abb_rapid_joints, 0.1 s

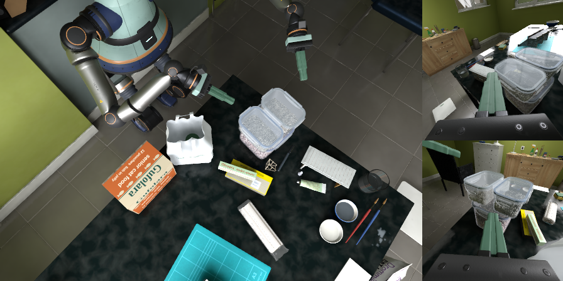R joints 56 22 -52 110 -164 71 46, 585 -22 944, 87 33 -37, 35 -94 -2, 0. L joints 101 35 -103 53 -27 31 -61, 739 179 1018, 71 -63 -31, -68 -72 -9, 0. Torso joints 212. Camera 838 -451 1841, -22 28 -94, 76 64 1
T_ROB_R: MoveAbsJ [56.0,22.0,-52.3,110.4,-164.3,70.7,46.0], vmax, fine, tool0;
T_ROB_R: g_MoveTo 0.0;
T_ROB_L: MoveAbsJ [101.2,35.0,-102.9,52.5,-27.1,31.0,-61.0], vmax, fine, tool0;
T_ROB_L: g_MoveTo 0.0;
Set_torso [212.3];

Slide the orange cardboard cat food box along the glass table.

T_ROB_R: MoveAbsJ [59.4,24.7,-59.2,107.8,-164.1,65.6,51.6], vmax, fine, tool0;
T_ROB_L: MoveAbsJ [95.0,34.1,-98.0,49.6,-23.7,29.0,-64.7], vmax, fine, tool0;
T_ROB_L: g_MoveTo 0.3;
Set_torso [213.7];
